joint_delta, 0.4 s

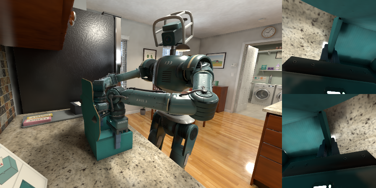R joints 73 19 -82 82 74 -89 61, 494 -52 961, 1 2 -100, 2 -100 -2, 15. L joints 66 36 -74 91 71 -92 53, 490 175 957, 1 1 -100, 2 -100 -1, 8. Torso joints 483. Base. Camera 672 625 1266, -54 -82 -19, -84 54 3

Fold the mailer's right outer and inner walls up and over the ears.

R513496487498510494506492 L495498492496492502502492 T499 B500500500
